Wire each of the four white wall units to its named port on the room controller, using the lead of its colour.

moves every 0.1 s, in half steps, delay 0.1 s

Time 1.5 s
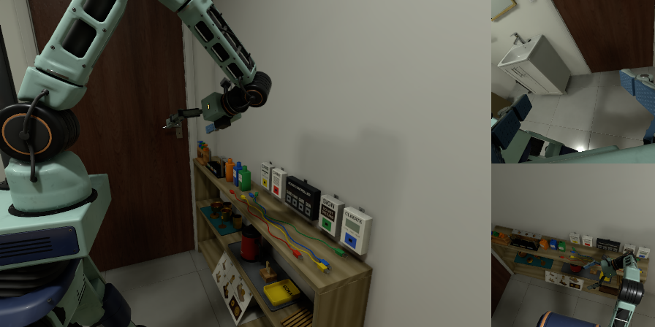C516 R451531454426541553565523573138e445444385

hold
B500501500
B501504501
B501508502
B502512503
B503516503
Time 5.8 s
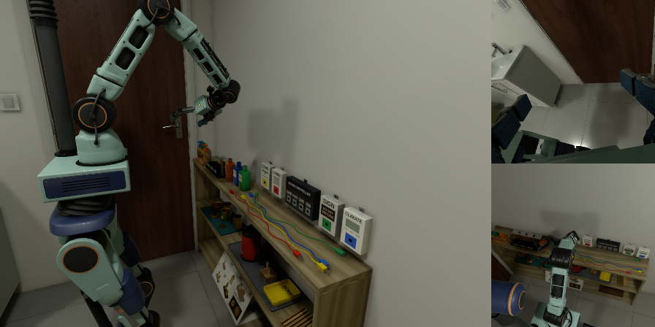C516 R432540537428549550566526570138e430445465

R552570492484530488500e519506477
R562574487482532487500e520508472
R569578479482536484500e520510468
R575580474480538483500e519508462
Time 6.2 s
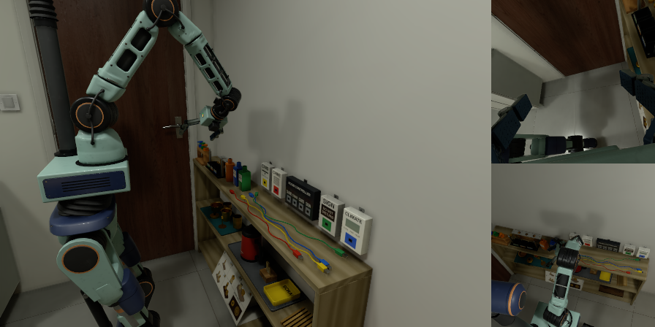C516 R445557534447562558583526549138e435448459

R580582465478542482500e519508458
R587580458479544480500e520510453
R592576446479546477500e515510448
R593566440480548478500e514510447
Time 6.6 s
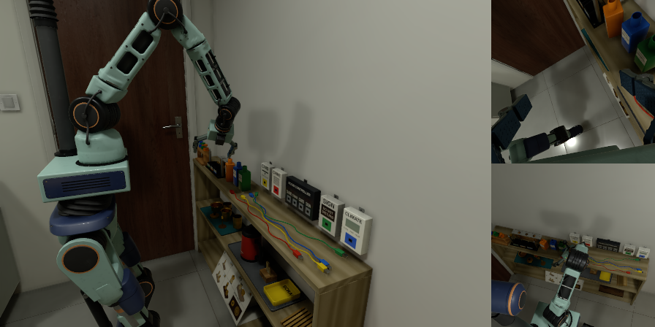C516 R464575525476577560597519516138e440451449

R594558431480550478500e511512444
R594550424481550477500e509514440
R594538417484552476500e505514439
R592526409485552474500e502514436
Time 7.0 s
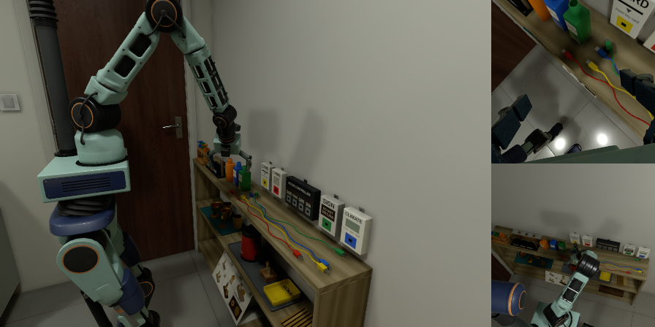C516 R485586509511585552597502475138e443454436

R585514404485550474500e498514435
R580504401490552475500e496516434
R564498403497552479500e495522429
R547494421505552484500e496532420
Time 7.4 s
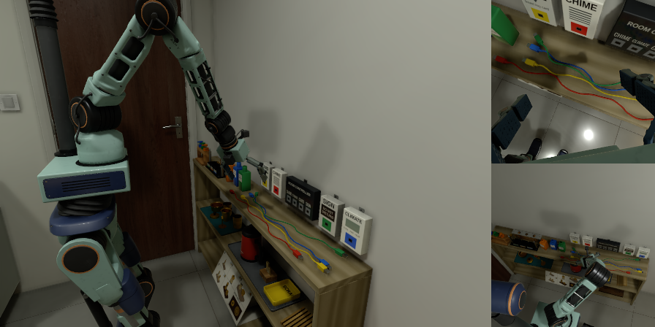C516 R502587488543583535579484441138e442458421

R532492433514550490500e493540416
R527486441518546490500e488542417
R525480448518540490500e484540424
R524476449519538488500
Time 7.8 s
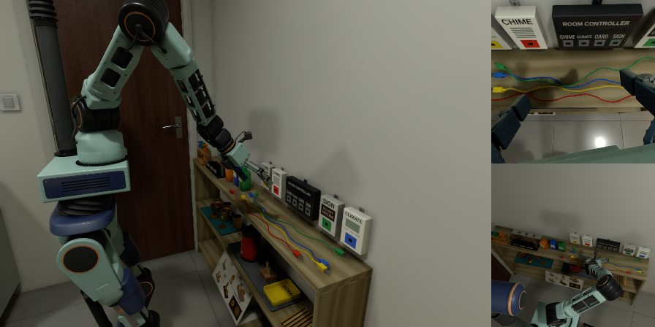C516 R508584474560576526552488415138e440466403

R521474452517536487500
R518474455516532489500e478530449
R515474460514526490500e476528455
R512476465510522492500e478522463
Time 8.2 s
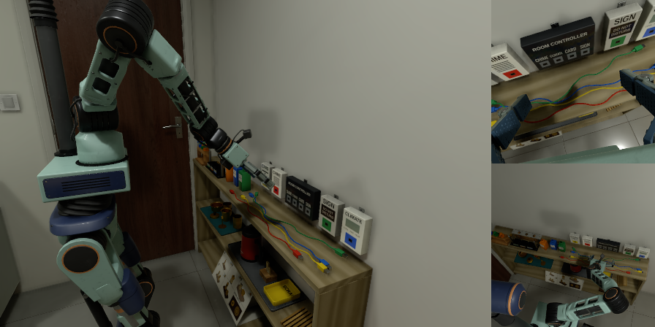C516 R513578464571568519529496404138e434473391

R509482475509516494500e485516474
R508488484506510494500e490512482
R504494490504506498500e495508490
hold
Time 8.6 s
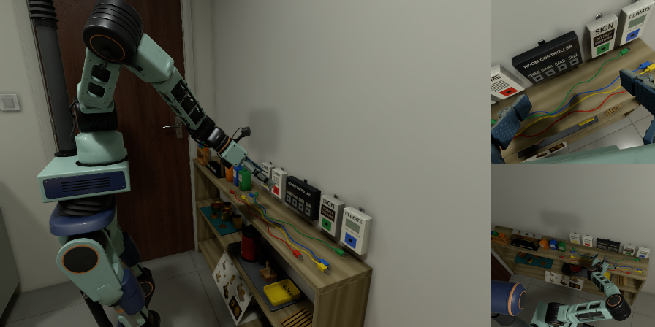C516 R514575460575565515520500402138e432475387

hold
R507512500498506499460
R513524498500514500460
R520538498499522502460
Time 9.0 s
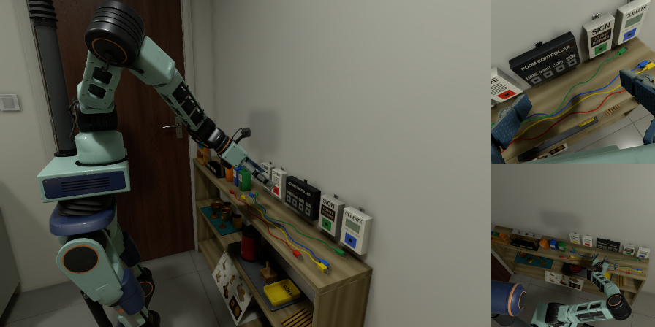C516 R516578460576564511515500401131e435478388

R525546497499528502460
R528550496499530502460
R528550496500530500460
R526550495500530500460
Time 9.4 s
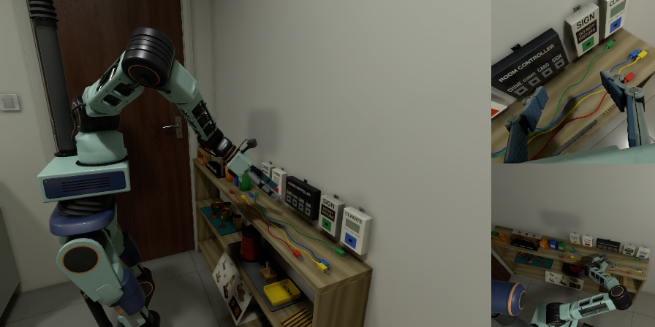C516 R522588459576565495493500400076e449490395

R525550497499530502460
R526550495499530502467
R527550498500530500500
R525550497500530500500
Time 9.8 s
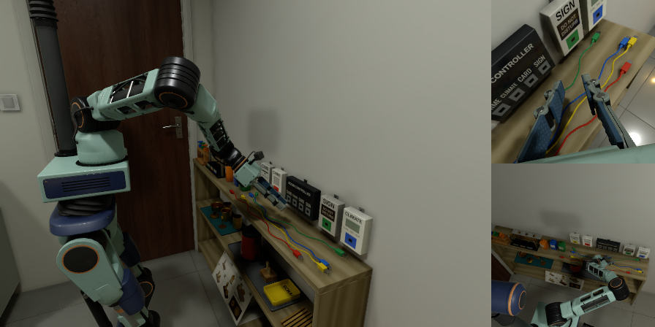C516 R528600458572566477470500405028e460503405

R524546496501528503500
R520536498501522503500
R514524500500516500500
R506512499
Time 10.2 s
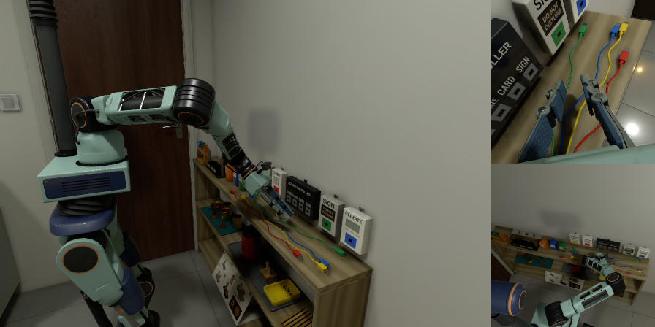C516 R532608457566567465453499412028e465512412

hold
hold
hold
R509504496500504500492
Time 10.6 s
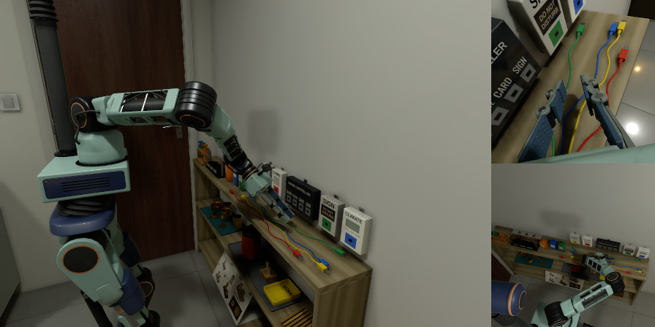C516 R532608457565567464453499412028e466512413

R521510492500506500500
R533518488500510500500
R545524481500514500500
R550528479500516500500
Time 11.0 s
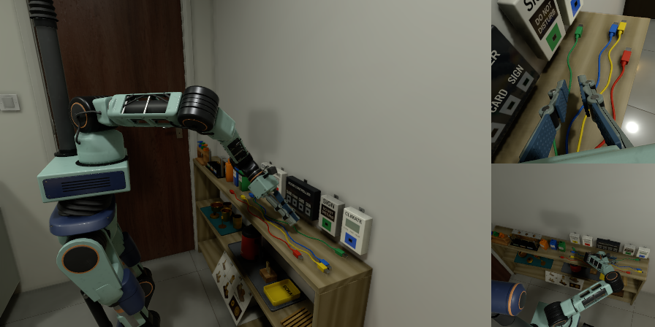C516 R540612454562567459446499416020e467516416

R550530477501516498500
R539526482501512498500
R526522488500508500500
R513520494e501526506
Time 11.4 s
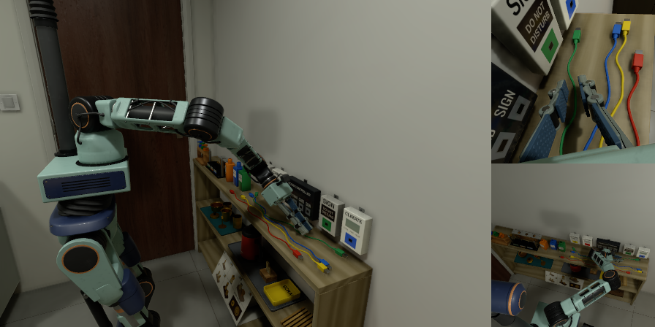C516 R548618451558567453438500422020e469523421

R505514496e498514496
R502508497
R501506498
R500506500
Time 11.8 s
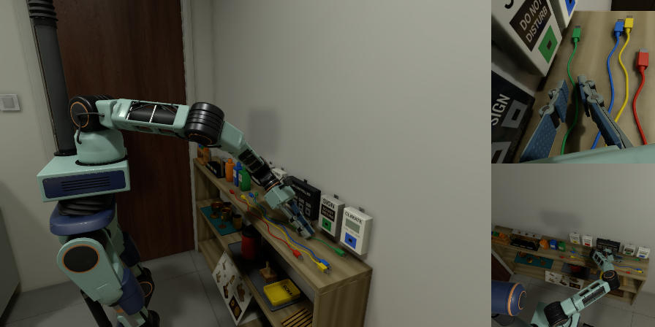C516 R549620450558567453437500422020e469525421

hold
R500506500502500501480
hold
hold
hold
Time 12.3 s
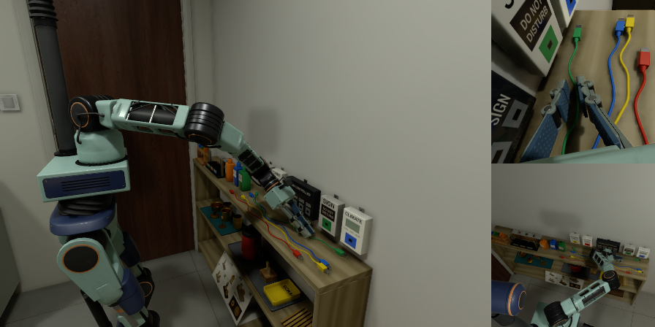C516 R549620450558567454438501422005e469525421

R497502498
R488494500499498502500
R478486501499494502500
R465482504500490500500
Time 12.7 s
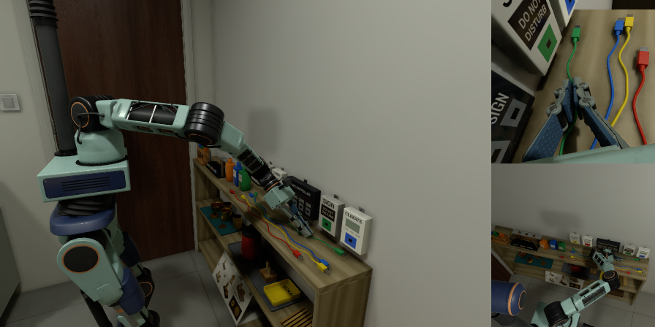C516 R548619450559567454439500421003e468523419

R451486507500488500500
R444492507500486500500
R445498508500486500500
R444502507500486500500
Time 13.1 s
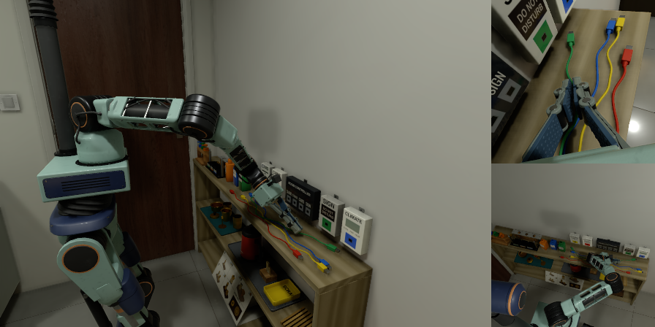C516 R537617452563567461447500415003e466518412

R446506507499488502500
R459508505499490502500e491502480
R475508503500494500500e494506487
R487506502
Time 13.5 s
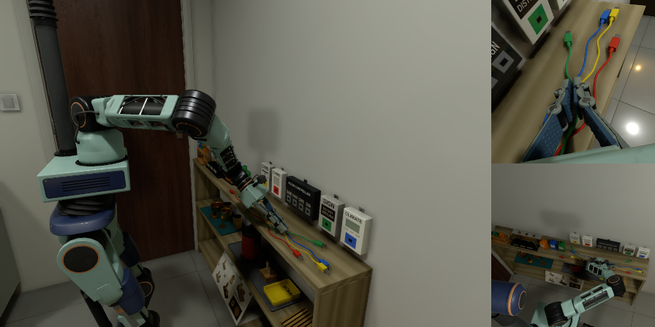C516 R527618453566567466454500411003e464518408

hold
hold
hold
hold
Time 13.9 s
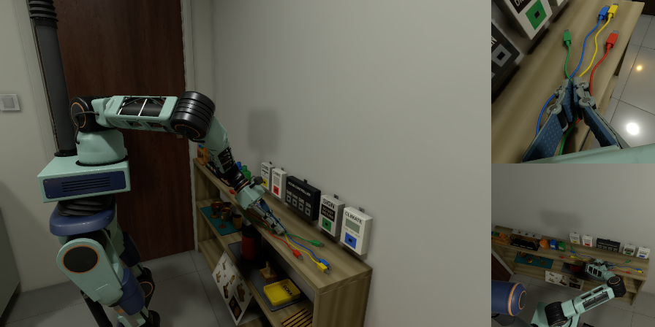C516 R526618453567567466455500411003e464518409

R500500500500498500520
hold
hold
hold
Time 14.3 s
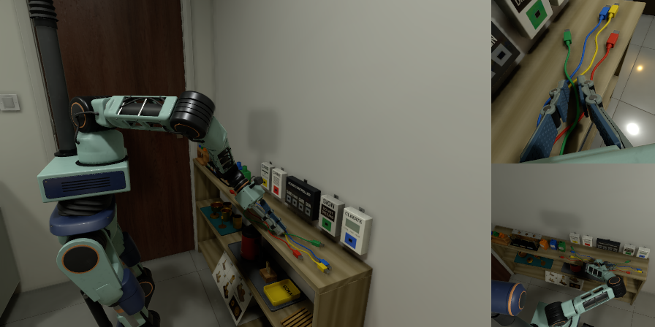C516 R526618453567567467456500410023e464518408

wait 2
R500494500
R502482501
R507464497498500499504
R514448490498500496500
